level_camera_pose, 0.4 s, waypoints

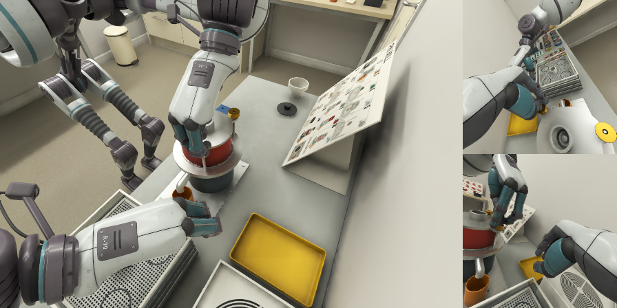R -62 360 135, 36 87 32, 89 -43 16, 15, tips 21 40 153, 30 76 154, 6 75 154. L -62 314 280, -2 100 -1, 29 1 96, 0, tips 23 -65 144, 38 -64 155, 7 -56 146. Base. Camera 540, 0 77 63, 100 -1 0
R484590284536587532589457516015t500500500i500500500m500500500 L484578320498600499529501596000t500500500i500500500m500500500 B500500500

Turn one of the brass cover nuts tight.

L484578320498600499530501595008t492525506i500496501m498484508
